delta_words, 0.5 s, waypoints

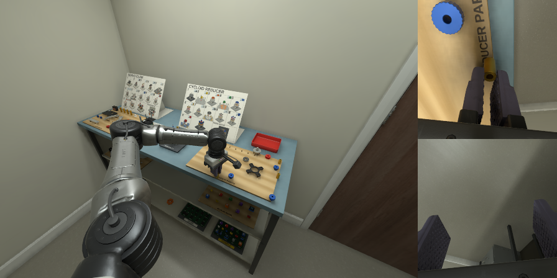R 261 288 -490, 0 100 0, 10 0 -99, 94. L 31 536 515, 0 100 0, -73 0 -68, 12. Base. Head 84 35. Camera 580, 0 57 82, 100 0 0

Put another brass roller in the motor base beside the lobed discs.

R right 0 L left 57 up 67 away 53 ccw 13 close 3 B500500500
